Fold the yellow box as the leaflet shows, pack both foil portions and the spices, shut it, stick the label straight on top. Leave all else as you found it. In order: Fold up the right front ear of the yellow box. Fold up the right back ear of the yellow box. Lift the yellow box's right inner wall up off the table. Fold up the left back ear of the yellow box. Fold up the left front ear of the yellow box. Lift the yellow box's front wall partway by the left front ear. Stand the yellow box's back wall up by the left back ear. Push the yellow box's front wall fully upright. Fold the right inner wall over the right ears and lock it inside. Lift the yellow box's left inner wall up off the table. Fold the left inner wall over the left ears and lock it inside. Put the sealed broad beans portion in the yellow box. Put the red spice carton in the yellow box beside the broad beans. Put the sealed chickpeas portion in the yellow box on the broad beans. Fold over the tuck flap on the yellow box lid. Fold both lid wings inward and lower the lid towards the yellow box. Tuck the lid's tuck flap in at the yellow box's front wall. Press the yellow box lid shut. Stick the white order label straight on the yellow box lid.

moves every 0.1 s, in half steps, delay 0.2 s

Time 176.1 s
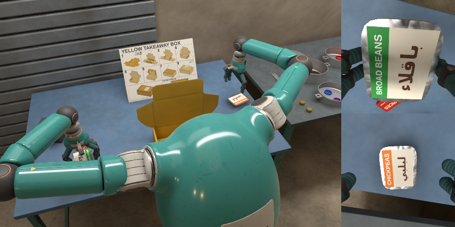C543 R581726543500600500451500587100t500441645i512558647m488558647e628664485 L414721422500600499409500458073t500548646i512458645m488458646e392655351

L602502568500506500500
L605504563501506498500e520542631
L608504560501508498500e528514627
L610506554501508498500e536494624
L612506548501506498500e547496619
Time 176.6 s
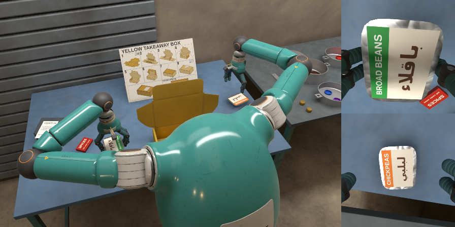C543 R581726543500600500451500587100t500441645i512558647m488558647e628664485 L441722441500600500407500464073t500548646i512458645m488458646e392678386

L613506543500506500500e559508613
L614506542500506500500e567494609
L614506539501506498500e575488600
L615508537501506498500e584500592
L616506539501508498500
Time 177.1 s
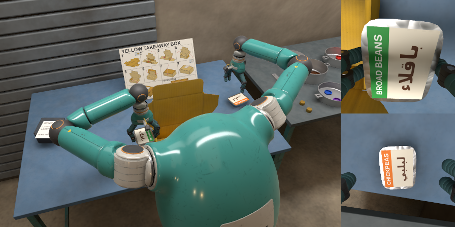C543 R581726543500600500451500587100t500441645i512558647m488558647e628664485 L469724452499600500405499469073t500548646i512458645m488458646e407677418

L614506539501506498500
L612506538501506498500
L609506538501506498500
L593504533501506498500
L570504523
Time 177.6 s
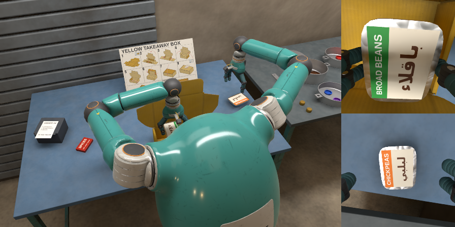C543 R581726543500600500451500587100t500441645i512558647m488558647e628664485 L503726464500600500403500475073t500548646i512458645m488458646e433678440

L539502512
hold
L499498502
hold
L500504500
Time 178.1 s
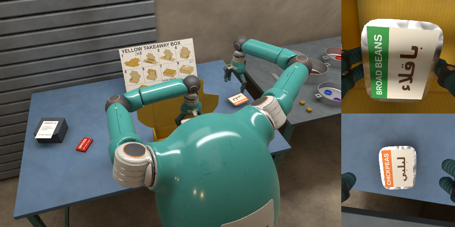C543 R581726543500600500451500587100t500441645i512558647m488558647e628664485 L519727469500600500402500478073t500548646i512458645m488458646e448678447

L498532499
L497562498
L496578499
L498578499
L498574499
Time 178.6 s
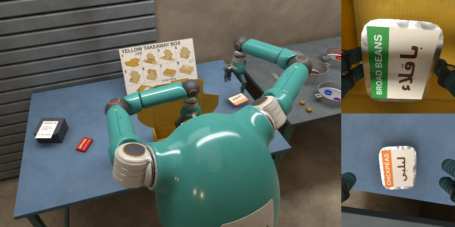C543 R581726543500600500451500587100t500441645i512558647m488558647e628664485 L518734469500600500402500478073t500548646i512458645m488458646e447682446

L498566499
L500546500
L500526500
L500514500
L500512500
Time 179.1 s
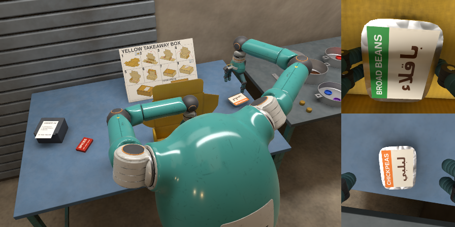C543 R581726543500600500451500587100t500441645i512558647m488558647e628664485 L518753469500600500402500478073t500548646i512458645m488458646e448692443

hold
hold
hold
L500498500t500497500i500502500m500502500
L500494500t500499500i500500501m500501500
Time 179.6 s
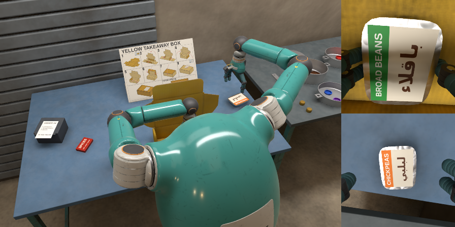C543 R581726543500600500451500587100t500441645i512558647m488558647e628664485 L518755469500600500402500478073t500548646i512458645m488458646e448693442

L500492500t500502500i500498502m500498501
L500486500t500503500i500497502m500497501
L501460498t500504500i500497501m500496500
L501428498t500507500i500491500m500491500
L500410497t500509500i500487500m500487500e496446515
L497404498t500506500i500489500m500490500
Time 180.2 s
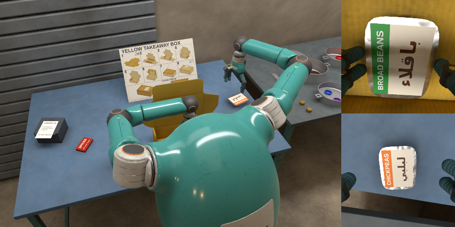C543 R581726543500600500451500587100t500441645i512558647m488558647e628664485 L518753469500600500402500478080t500551646i512454646m488454647e447691443

L488404493499498502500
L471410488499494502500
L437440477500484500500
L403474469498476499500m500499500e406476461
L385494463497472500500e391472445
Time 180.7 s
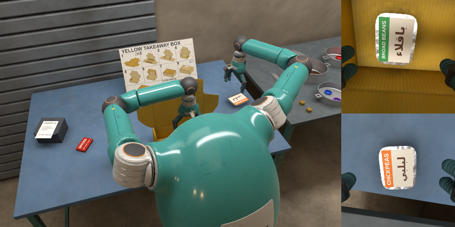C543 R581726543500600500451500587100t500441645i512558647m488558647e628664485 L515725467500600500403500476099t500559646i512442647m488443647e444677445

L382498460499472502500e394478431
L385500460500472500500
L386502461498470499500
L385500463497470500500
L384500464499472502500
